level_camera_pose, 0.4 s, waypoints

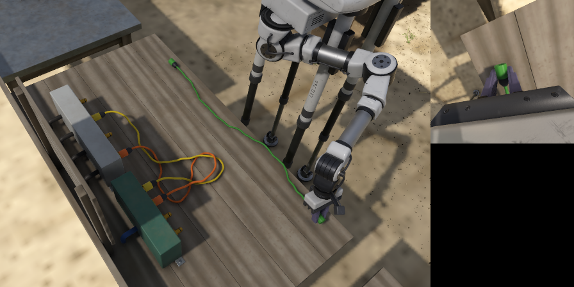R 401 1092 498, 11 97 -23, -87 -1 -49, 22. Base. Camera 1133, 5 82 58, 100 -6 0
R600773375511597477413499451022 B500500500

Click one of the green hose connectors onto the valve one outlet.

R566766372500597475400499496000
